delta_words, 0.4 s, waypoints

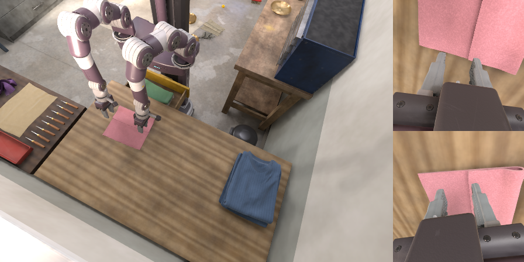R -462 998 490, -7 96 -26, 35 27 90, 41. L -251 999 401, -16 96 -22, 34 26 90, 40. Base. Camera 1884, 6 93 36, 100 -7 0

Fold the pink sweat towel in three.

R left 29 down 9 near 101 tipaway 17 cw 1 tipright 5 L left 41 down 7 near 100 tipaway 14 cw 1 tipright 10 B500500500
